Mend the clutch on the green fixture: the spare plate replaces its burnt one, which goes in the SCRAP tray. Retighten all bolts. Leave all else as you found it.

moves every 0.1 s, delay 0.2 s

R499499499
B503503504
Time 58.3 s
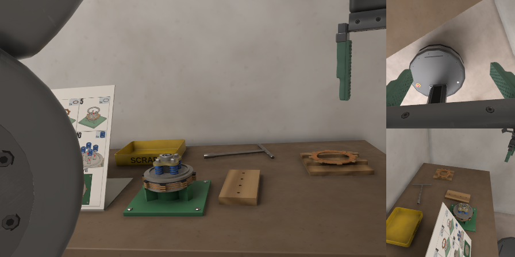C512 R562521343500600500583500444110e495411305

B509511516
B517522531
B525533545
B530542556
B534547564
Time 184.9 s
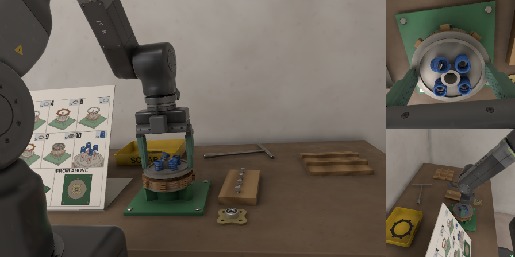C512 R483563419500600500598500480095e455422386

R500501499
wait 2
R499498499
R499495499
R499494499
hold
R500499499
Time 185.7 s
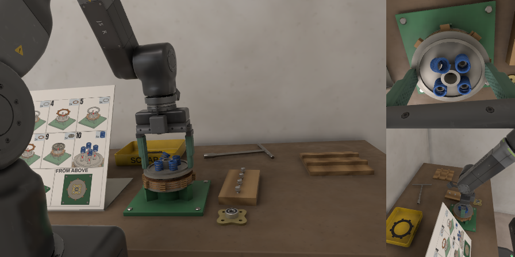C512 R483562419501600500598499480095e454422385

R500501499
hold
R499500499
hold
hold
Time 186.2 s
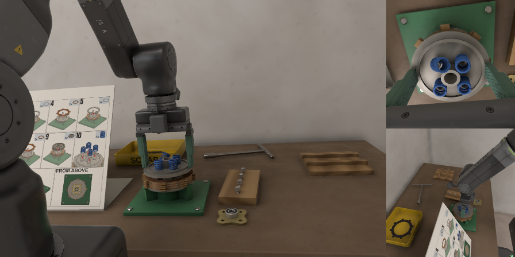C512 R483562419500600500598500480095e454422386

hold
R499500499
R499502499
R499503499
hold
hold
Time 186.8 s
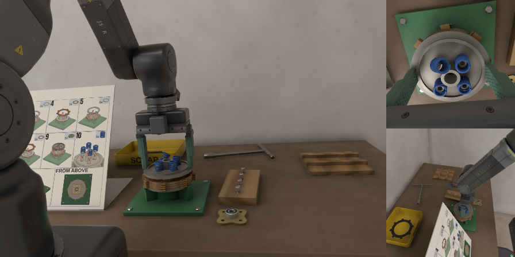C512 R483563419500600500598500480095e455422386

R500498499
R499495499
R499494499
hold
R499499499
R499501499
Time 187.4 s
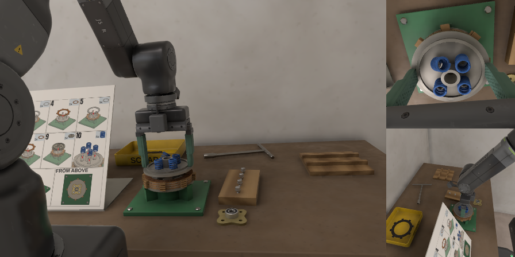C512 R483562419501600500598499481095e454422385

hold
hold
hold
R500500498
hold
R500501498
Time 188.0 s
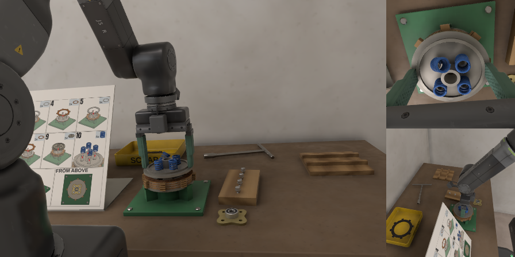C512 R483562419500600500598500481095e454422386

R500502498
R500502498
R500501498500500500500
hold
hold
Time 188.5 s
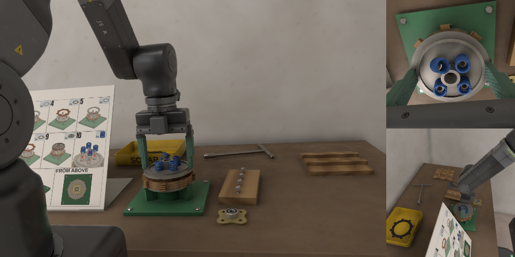C512 R483563419500600500598500481095e455422386

R500497498
R500495498
R500494498
hold
R500499498
R500501498
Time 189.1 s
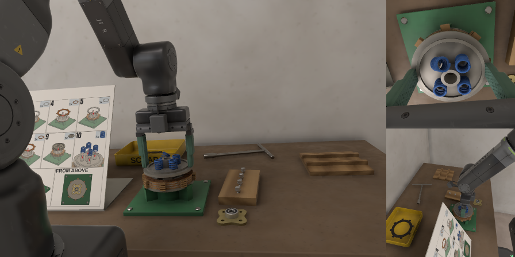C512 R483561419500600501598500481095e454421385

hold
hold
hold
R499500499
R499501499
R500502499
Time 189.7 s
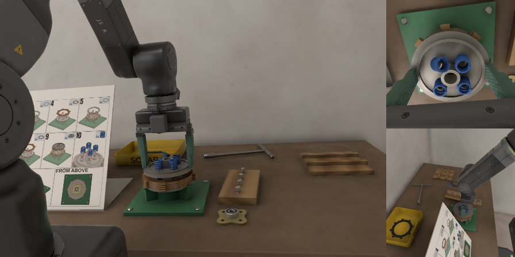C512 R483562419500600501598500481095e455422386

R500502499
hold
hold
R500497499
R499494499
hold
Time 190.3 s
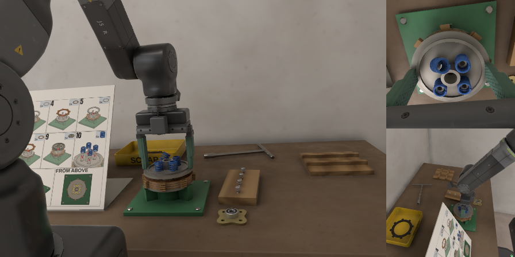C512 R483563419500600500598500481095e455422386

hold
R500500499
R500501499
hold
hold
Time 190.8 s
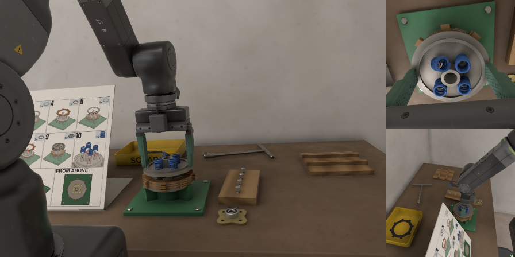C512 R483562419500600500598500481095e455422386

hold
R499500498
hold
R499501498
R499502498
hold
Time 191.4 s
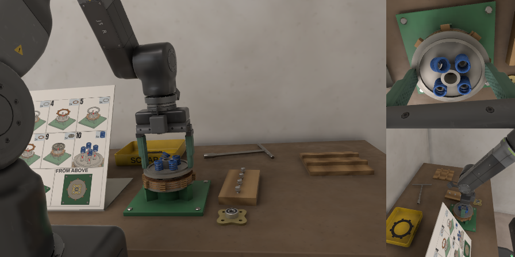C512 R483562419500600500598500481095e455422386

R499501498
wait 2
R499497498
R499495498
R499494498
hold
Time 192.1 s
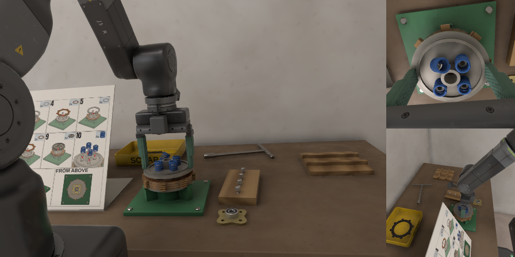C512 R483562419500600500598500481095e454422386

R499499498
R499502498
hold
hold
hold
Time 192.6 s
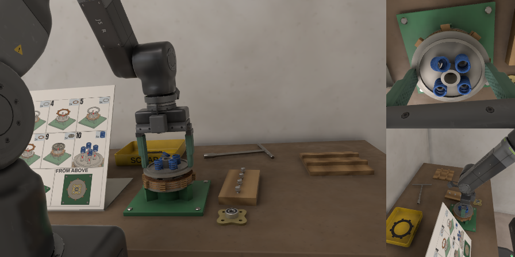C512 R483562419500600501598500481095e454422386

hold
R500500498
R500502498
R500503498
R500502498499500500500
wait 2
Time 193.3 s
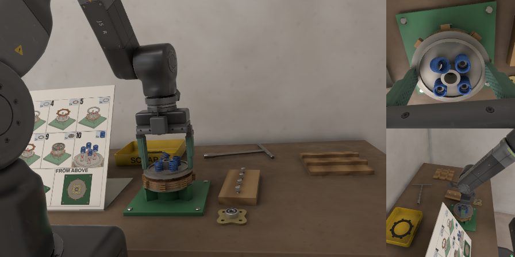C512 R483563419500600501598500481095e455422386

R499497498
R499494498
hold
R500497498
R500499498
R500501498
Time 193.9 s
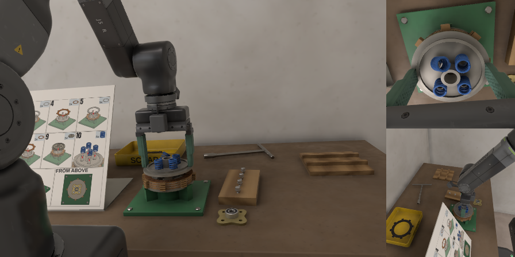C512 R483562419500600500598500481095e454421385

hold
hold
hold
R499500499
hold
R499502498
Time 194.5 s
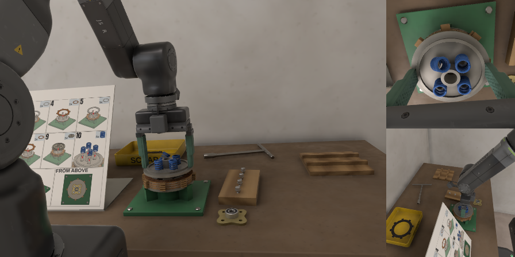C512 R483562419500600500598500481095e455422386

R499503498
hold
hold
R499497498
R499494498
R499494498
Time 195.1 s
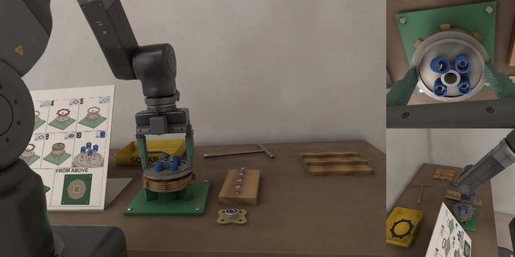C512 R483563419500600500598500481095e455422386

hold
R499500499
R499501499
hold
hold
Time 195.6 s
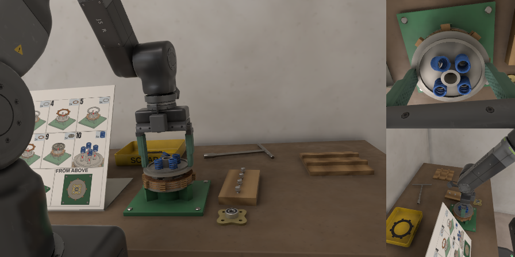C512 R483562419500600500598500481095e454422386

hold
R499500498
R500501498
R500502498
R500502498
hold
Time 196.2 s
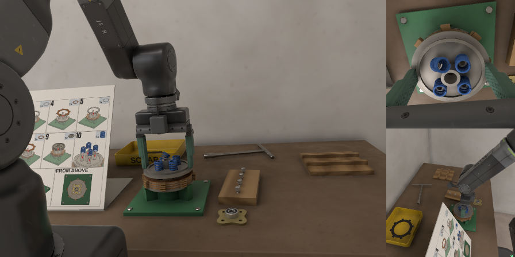C512 R483563419500600500598500481095e455422386

hold
R499497498
R499494498
R499494498
hold
R500500498
R500501498
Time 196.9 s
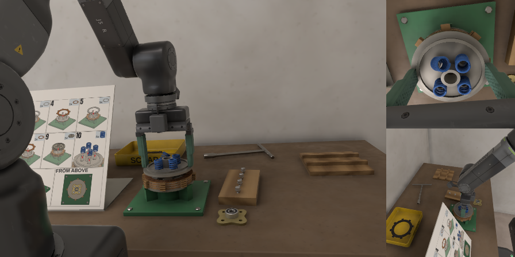C512 R483562419500600500598500481095e454421385

hold
hold
hold
R500499499500499500500
R500499499500498500500
hold
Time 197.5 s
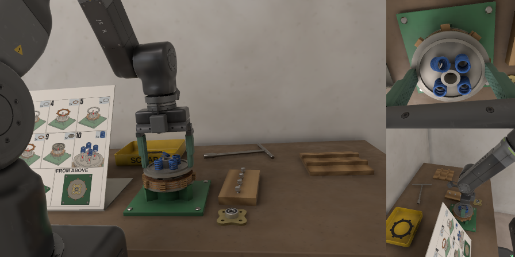C512 R483562419500600500598500482095e455422386

R500499500500499500500
R499500500
hold
R499501499
R500502499
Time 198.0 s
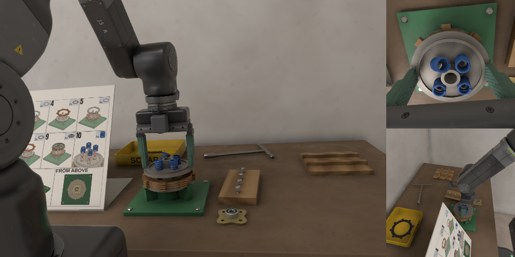C512 R483562419500600500599500484095e455422386

hold
hold
hold
R499501499
R499502499
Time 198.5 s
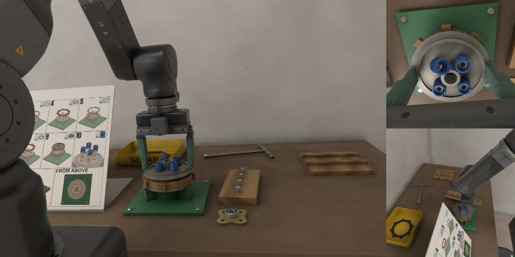C512 R483563419500600500599500484095e455422387

R500502499
R500502499
hold
hold
hold
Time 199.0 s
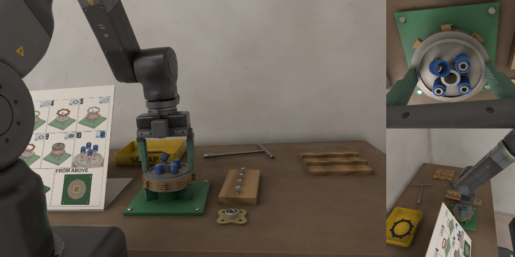C512 R483565419500600500599500484095e455423388

R499500499500500500515
hold
hold
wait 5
R500493500
R500487500
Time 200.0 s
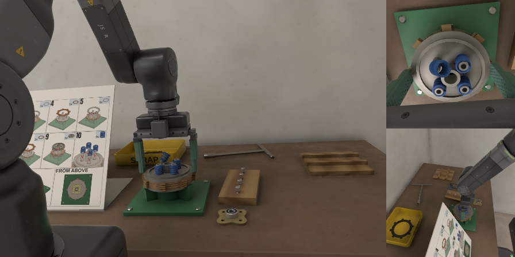C512 R483565419500600500599500484110e455423388

R500483499
R499484500500498500500
R498490503500493500500
R497497506500488500500
R497500508500485500500
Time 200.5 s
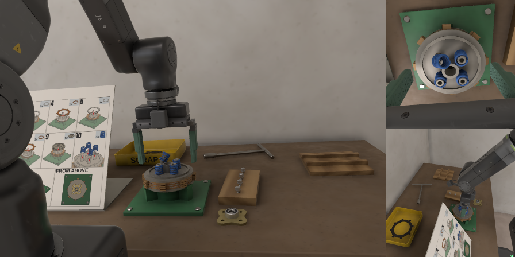C512 R483558420500600500599500486110e453420383

R497501508500485500500
R497501507500487500500
R497500505500490500500
R498499502500495500500
hold
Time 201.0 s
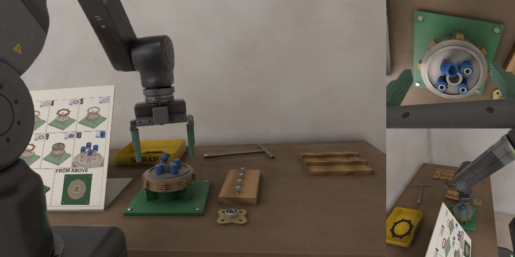C512 R481558424500600500599500512110e452421385

hold
R500500499500500500460
R500500499500500500460
R500499499500500500460
R500499499501500500460
R500499499501500500460
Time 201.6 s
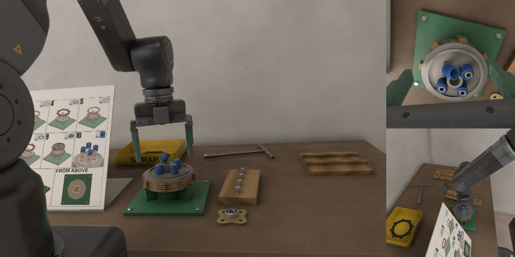C512 R481558424500600500599500515085e452421385

R499499499500500500465
hold
hold
hold
hold
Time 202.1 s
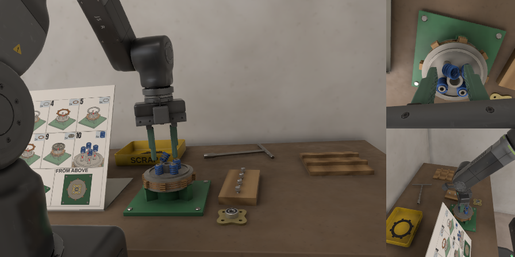C512 R481558424500600500599500515035e452421385

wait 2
R500500500500492500500
R499500500500485499500
R498500500500489499500
R497498499
R498497498
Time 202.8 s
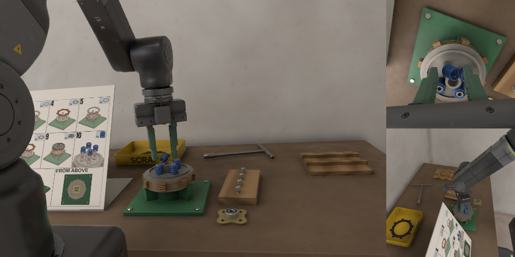C512 R481559425500600500596500528035e452421385

R498497498
R498497499
R498497499
R498497499
R497496498
